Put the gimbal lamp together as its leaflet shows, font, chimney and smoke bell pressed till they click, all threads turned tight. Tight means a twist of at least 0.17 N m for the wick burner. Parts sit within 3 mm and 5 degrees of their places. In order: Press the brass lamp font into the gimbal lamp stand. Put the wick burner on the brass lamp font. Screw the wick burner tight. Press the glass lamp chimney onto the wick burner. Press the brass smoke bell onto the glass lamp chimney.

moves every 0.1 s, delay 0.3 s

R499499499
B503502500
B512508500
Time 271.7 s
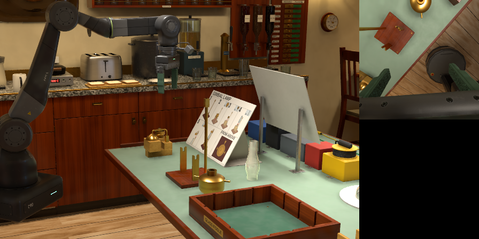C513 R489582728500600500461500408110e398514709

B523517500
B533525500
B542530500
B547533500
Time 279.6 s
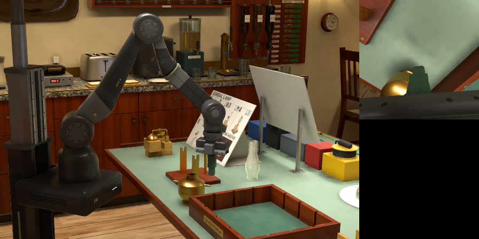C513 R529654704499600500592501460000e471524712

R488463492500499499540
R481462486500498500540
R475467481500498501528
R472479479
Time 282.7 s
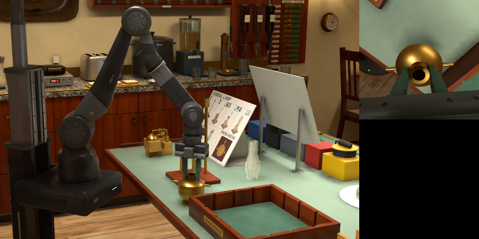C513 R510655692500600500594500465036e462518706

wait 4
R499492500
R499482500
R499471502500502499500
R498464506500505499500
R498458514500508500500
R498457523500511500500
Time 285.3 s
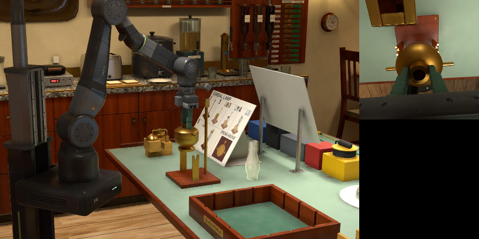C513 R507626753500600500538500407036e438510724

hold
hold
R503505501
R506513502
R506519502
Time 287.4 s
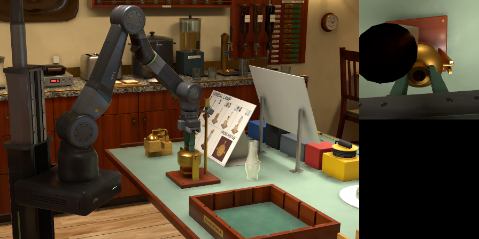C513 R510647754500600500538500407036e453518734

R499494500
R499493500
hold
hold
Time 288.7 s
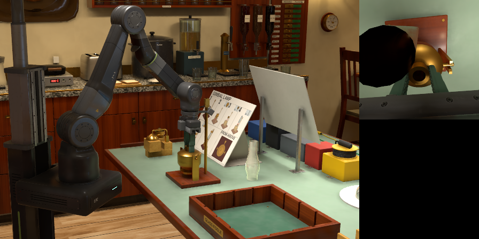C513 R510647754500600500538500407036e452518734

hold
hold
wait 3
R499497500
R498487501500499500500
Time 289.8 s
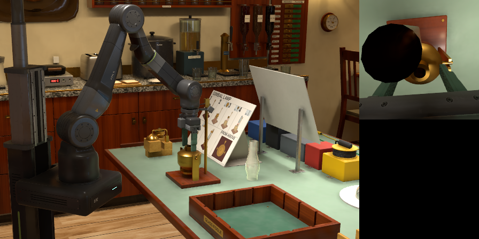C513 R509641755500600500539500408075e449516732

R481478544500487500500
R482484548501486500500
R483487549501484500500
R483491550500483500500
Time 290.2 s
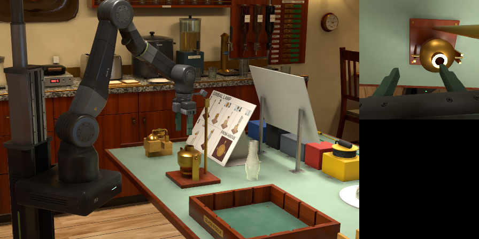C513 R503629770500600500554500416075e440513733

R484493551500483501500
R485496551501483501500
R486497551501482500500
R486498551501481500500
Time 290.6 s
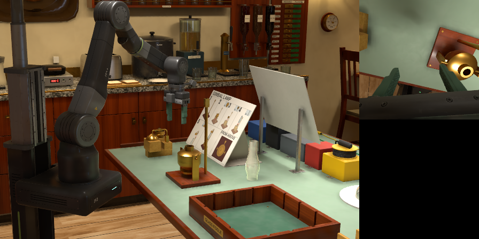C513 R495624795500600500575500434075e437515741

R486499552500482500500
R486501552500482500500
R486502551501482500500
R486504551501482501500
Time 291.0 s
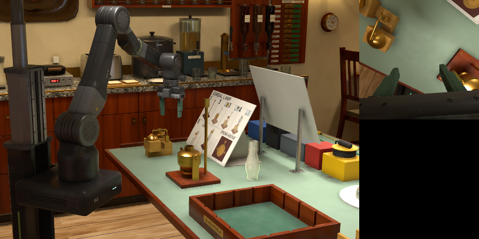C513 R490624815500600500589500454075e437520754

R486506551501483500500
R487509551501484500500
R487512550501485500500
R487517548500486500500
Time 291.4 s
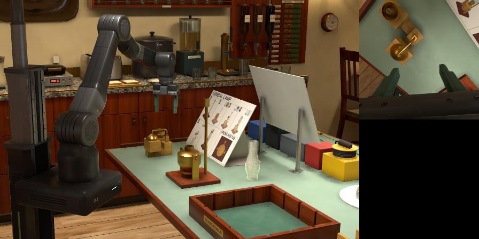C513 R483626841500600500598500482075e436530768

R487523545500487500500
R489530536501488500500
R492533526501491500500
R496529513501495500500
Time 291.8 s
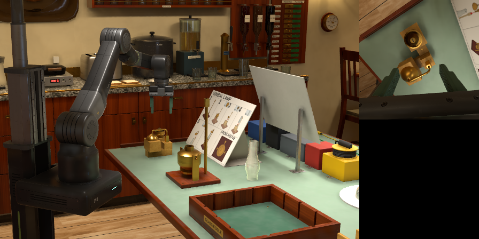C513 R478635862500600499600500503075e436544783

R499521504501498500500
R500510499
hold
hold
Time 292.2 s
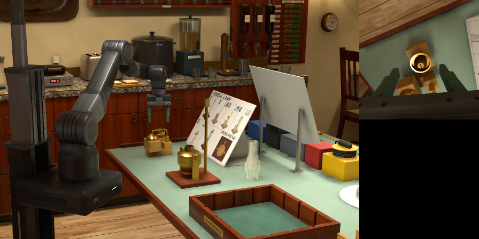C513 R476646867500600500599500510075e436554790

hold
hold
hold
R502500498
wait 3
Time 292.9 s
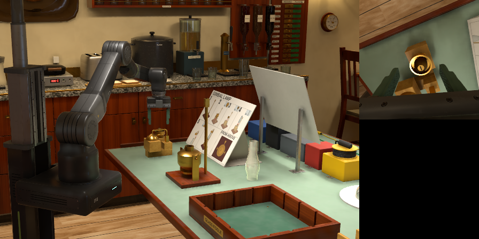C513 R476647867500600500599500510075e436554790

R501507497
R502516496
R502524496
R501525498
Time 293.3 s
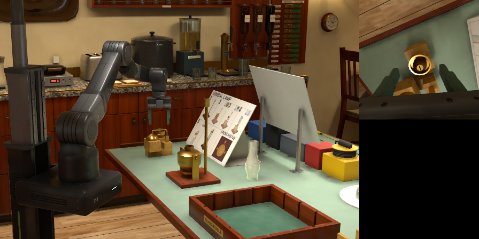C513 R477649866500600500599500510075e436554791

R500522498
R500516498
R500507499
hold
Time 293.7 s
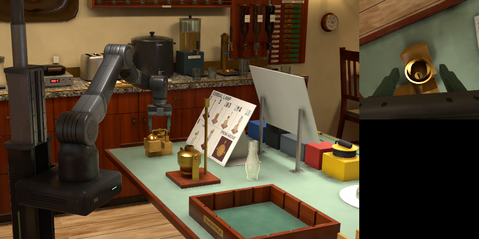C513 R477659866500600500599500510075e437558793

hold
R500499499500500500460
R500499499500500500460
R500500499500500500460
hold
R500499499500500500460
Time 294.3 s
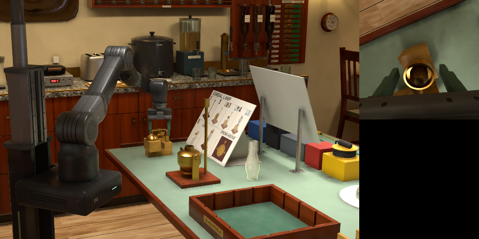C513 R477660866500600500599500510075e437559793

R500499498500500500460
R500499498500500500490
R501499499501500500490
R501499499501500500490
hold
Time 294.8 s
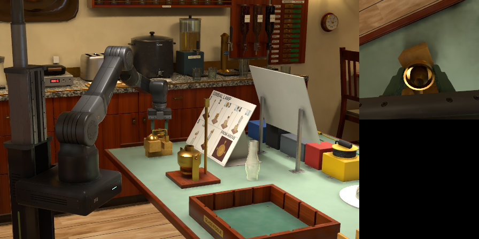C513 R477661866500600500599500510051e437559793

R500499499
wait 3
R500489499
R500480499
R500472499
R500469499500499500500
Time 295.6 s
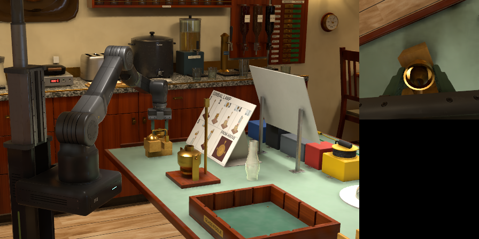C513 R477659866500600500599500510051e437558793

R501465497499498500500
R502462493499496501500
R505460483500493501500
R508459472500490500500
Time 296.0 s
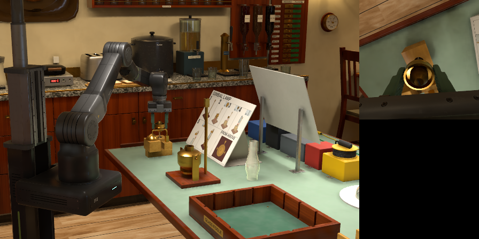C513 R477646866500600500599500512051e436553790

R511464462500488500500
R513471456500487500500
R515477453500486500500
R515481451500485500500
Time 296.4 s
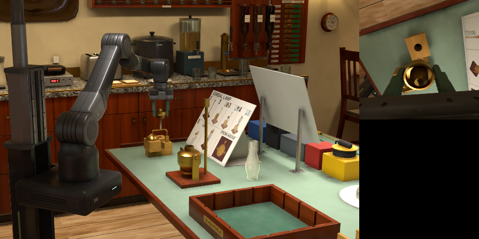C513 R480631857500600500597500523051e436540779

R515484450499484500500
R515485449499483500500
R515486449500483500500
R515487449500482500500
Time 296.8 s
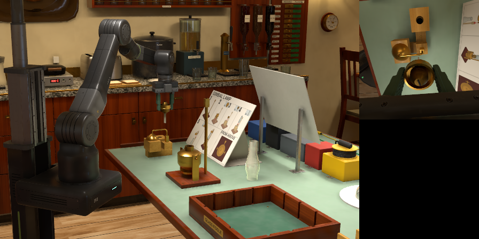C513 R486622837500600501590500544051e437527764

R515487449499482500500
R515487450499482500500
R515487450500482500500
R515488449500483500500
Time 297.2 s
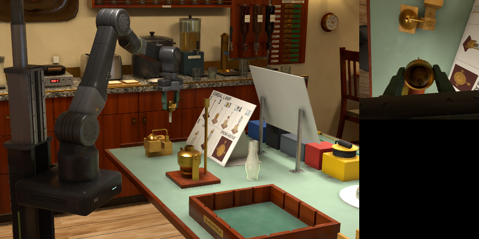C513 R493616812500600500573500568051e437518750

R515489449500483500500
R515490449499483500500
R515492448499484499500
R515495448500485499500
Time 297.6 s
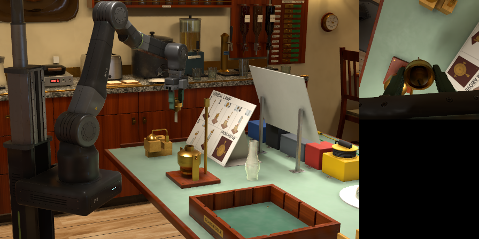C513 R499611791499600501552500585051e435513736

R515502449500486500500
R515509451499487500500
R513519457499489500500
R509526466500491500500
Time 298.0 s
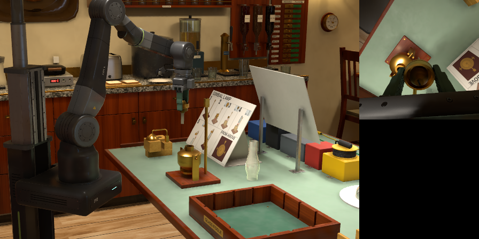C513 R506609768500600500531500595051e434510726

R505527480500494499500
R502521491500497499500
R500511498
hold
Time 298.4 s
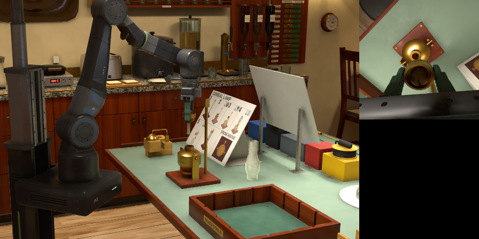C513 R510618754499600500519500598051e439510724

hold
R499499499
hold
hold
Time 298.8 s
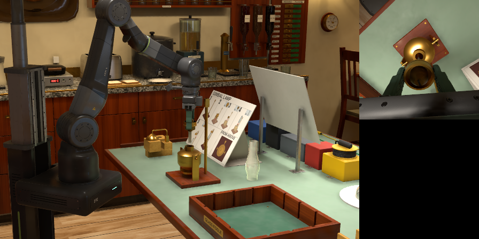C513 R510623754500600500517500598051e440511725

hold
R498499500
hold
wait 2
R499509499
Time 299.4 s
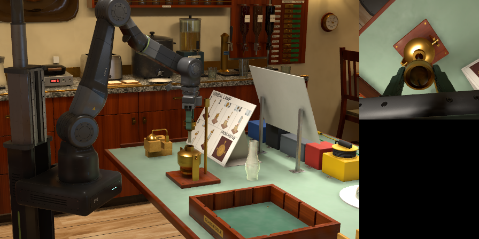C513 R510623754500600500517500598051e440511725

R499520499
R500527499
R500527499
R499522499
R499515499
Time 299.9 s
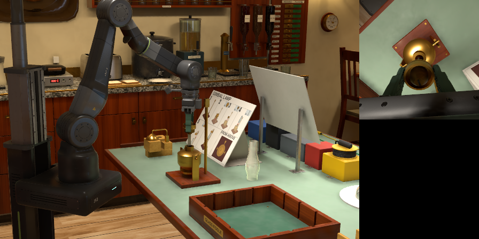C513 R510628754500600500517500598051e443513727

R499510499
R499508499500502500500
R499504500500514500500
R500501499500529500500
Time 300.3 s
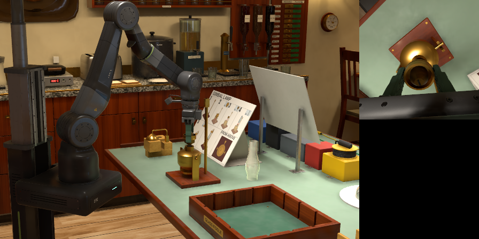C513 R510637754500600500517500598051e448515730

R500501499500542500500
R500501499500550500500
R500501499500554500500
R499501499500555500500
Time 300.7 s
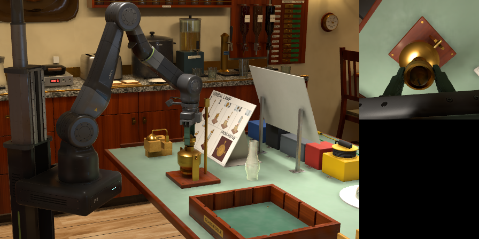C513 R510639754500600500553500585051e448515731

R500501499500555500500
R500501499500555500500
R500501499500555500500
R500501499500555500500
